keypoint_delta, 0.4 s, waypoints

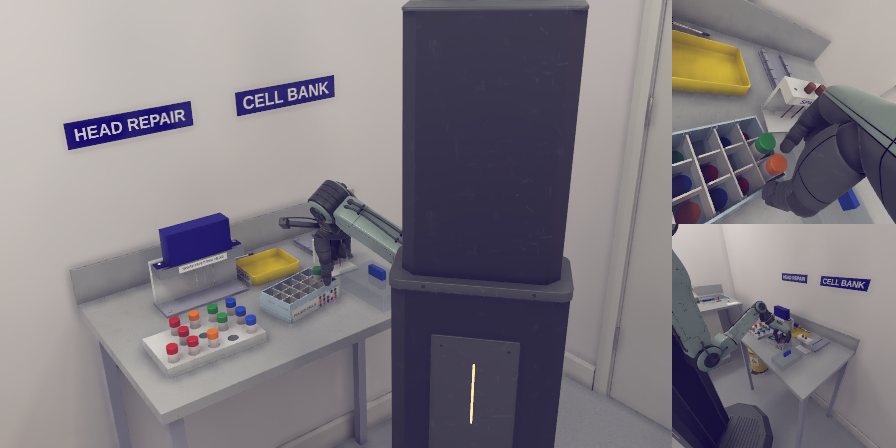R -43 753 1459, -2 100 3, 11 -3 99, 25, tips 19 25 149, 20 87 150, 8 53 83, -14 50 74. Base. Camera 821, -1 40 92, 100 4 0

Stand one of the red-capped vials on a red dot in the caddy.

R500493500499500496500500504t500498500i500501500m500500506r500499506 B500500500
